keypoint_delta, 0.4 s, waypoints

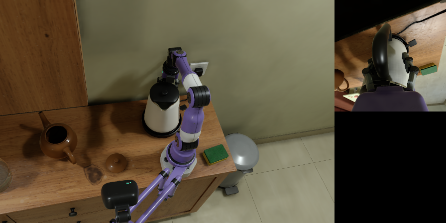R 141 997 777, 0 100 0, 100 0 -3, 58. Camera 1165, 12 83 54, 99 -14 0

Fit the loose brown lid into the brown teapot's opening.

R496432503513499501485500501
